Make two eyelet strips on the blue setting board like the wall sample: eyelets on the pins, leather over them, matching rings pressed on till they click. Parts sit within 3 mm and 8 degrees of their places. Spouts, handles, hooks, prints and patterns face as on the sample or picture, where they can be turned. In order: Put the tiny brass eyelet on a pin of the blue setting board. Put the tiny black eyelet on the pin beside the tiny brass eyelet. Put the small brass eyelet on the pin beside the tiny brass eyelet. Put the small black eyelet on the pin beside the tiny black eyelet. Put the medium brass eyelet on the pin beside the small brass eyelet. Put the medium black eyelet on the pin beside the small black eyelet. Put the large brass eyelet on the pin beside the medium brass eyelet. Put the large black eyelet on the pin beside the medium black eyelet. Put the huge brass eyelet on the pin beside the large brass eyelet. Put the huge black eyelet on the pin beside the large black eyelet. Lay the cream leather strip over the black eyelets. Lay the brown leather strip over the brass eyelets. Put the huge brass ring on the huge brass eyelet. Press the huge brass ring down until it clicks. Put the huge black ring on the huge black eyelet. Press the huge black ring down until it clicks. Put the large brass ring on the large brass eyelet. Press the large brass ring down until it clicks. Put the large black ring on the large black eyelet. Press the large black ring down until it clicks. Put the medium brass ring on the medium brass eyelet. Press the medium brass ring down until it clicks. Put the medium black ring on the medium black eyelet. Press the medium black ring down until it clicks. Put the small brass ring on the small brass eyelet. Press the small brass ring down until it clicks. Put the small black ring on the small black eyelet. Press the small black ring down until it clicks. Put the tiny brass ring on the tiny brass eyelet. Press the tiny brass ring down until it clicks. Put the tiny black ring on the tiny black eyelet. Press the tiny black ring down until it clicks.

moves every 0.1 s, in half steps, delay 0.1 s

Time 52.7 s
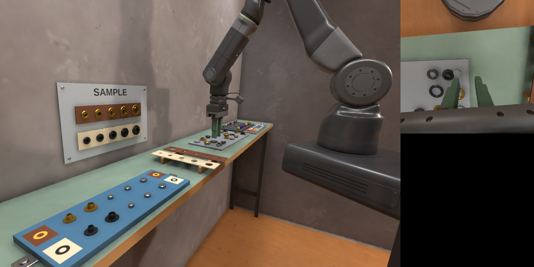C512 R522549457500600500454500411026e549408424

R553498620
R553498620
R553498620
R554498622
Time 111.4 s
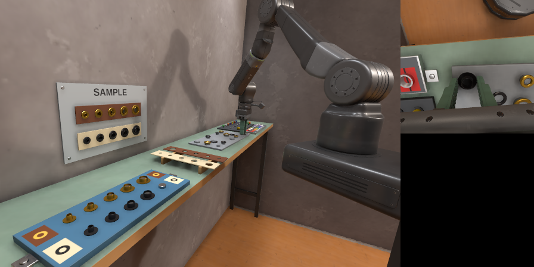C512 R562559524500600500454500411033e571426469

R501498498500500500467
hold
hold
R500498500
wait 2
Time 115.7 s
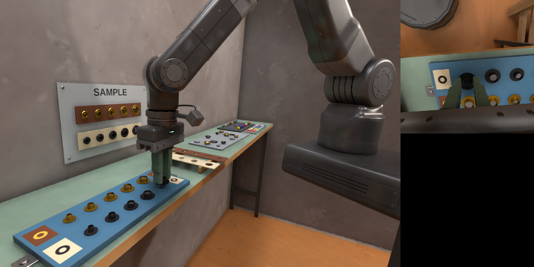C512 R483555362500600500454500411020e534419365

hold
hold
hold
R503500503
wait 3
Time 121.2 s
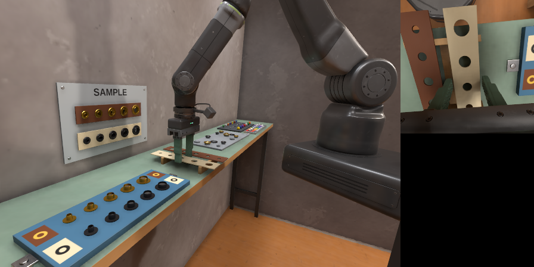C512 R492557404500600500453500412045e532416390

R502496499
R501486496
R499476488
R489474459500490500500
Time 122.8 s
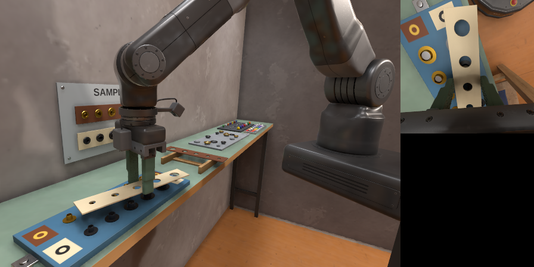C512 R474553346500600501576500435045e534423358

R496516486498466501500
R499510498498484501500
hold
R502498501500500500500
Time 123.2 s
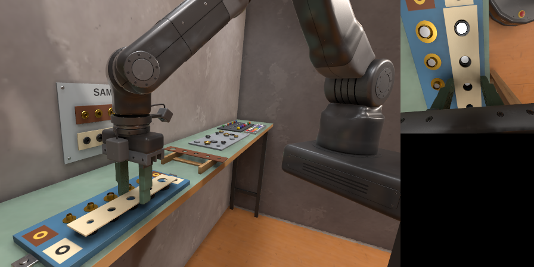C512 R472555342500600500588500453045e532426355

R502498501
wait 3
R501500504
hold
R501498502
hold
hold
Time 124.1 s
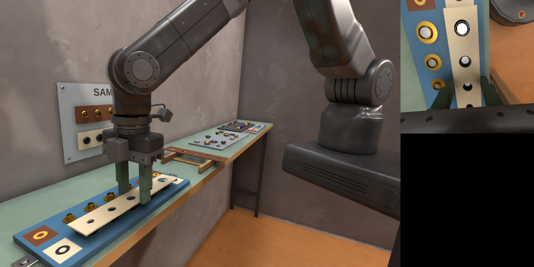C512 R472555342500600500588500453045e532426355

R502502501
R501504502
R500510500
R500512500
R502512501
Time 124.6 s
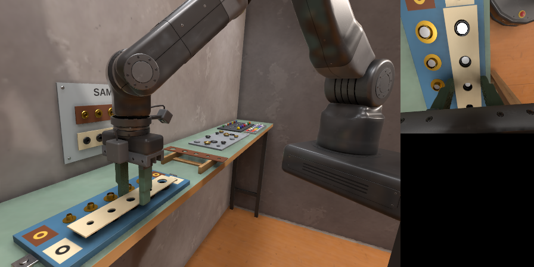C512 R472556342500600500588500453045e531427354

R501508502
R501506502
hold
R502500501
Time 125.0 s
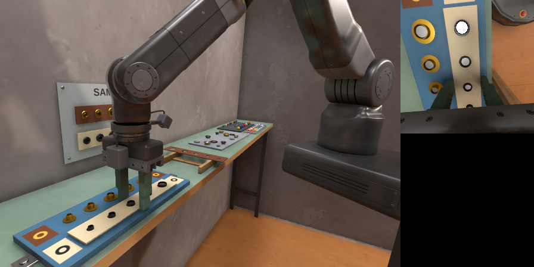C512 R472559342500600500588500453045e530429354

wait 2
R502500499500500500510
R502500499500500500508
hold
R501500502
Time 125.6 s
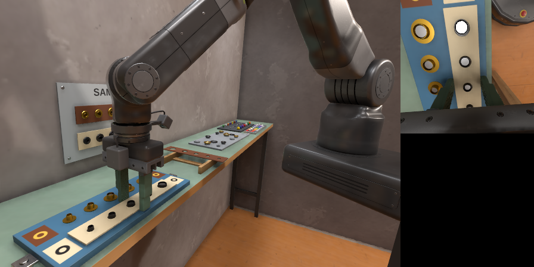C512 R472559342500600500588500453049e530429354

R501492502
R501480502
R507468517
R516462543500504500500
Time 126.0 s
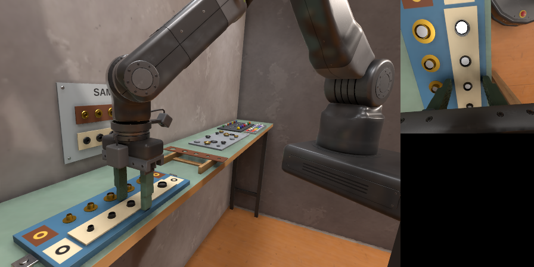C512 R472557342500600500588500453053e531428354

R526468572500516500500
R534480596500534500500
R540492609500550500500
R541498615500562500500
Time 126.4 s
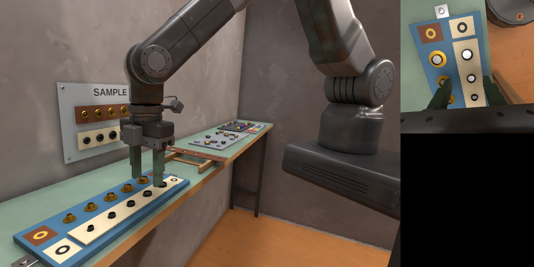C512 R477551356500600500582500442053e535420363

R541498615500570500500
R541498615500572500500
R543498613502570499500
R543500613502570499500
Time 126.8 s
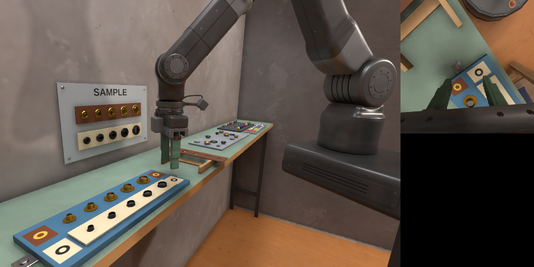C512 R486551381500600499544499410053e536414376

R540500611502570499500
R540500611500570500500
R537500600500568500500
R533500582502564499500
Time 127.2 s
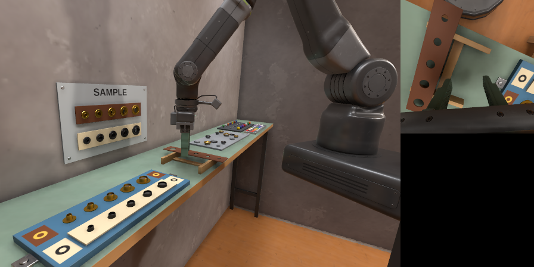C512 R494551405500600500493500400053e537411390

R524502558502552499500
R514504538502536499500
R509506518502520499500
R504502507
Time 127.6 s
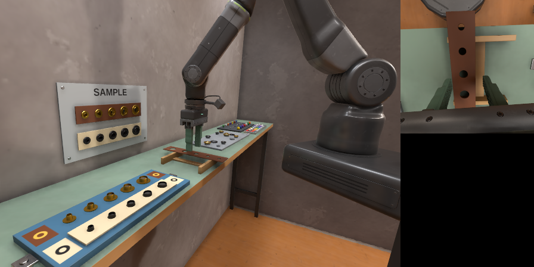C512 R499552418500600500456500410053e538411399

hold
hold
hold
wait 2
R504500499
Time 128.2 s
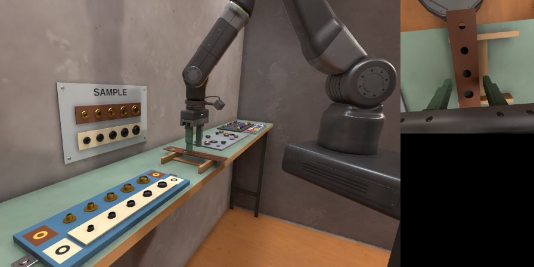C512 R499552419500600501453501412053e538411399

hold
hold
R502498499
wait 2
R502506499
R502514501
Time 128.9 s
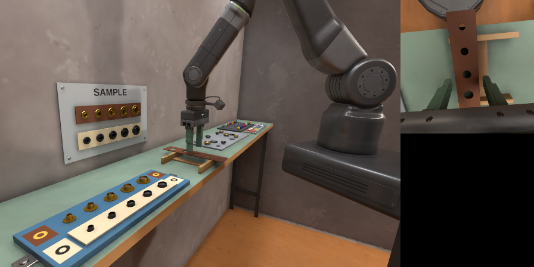C512 R500552419500600501453501412053e538411399

R501518502
R501516502
R502512499
R502506499
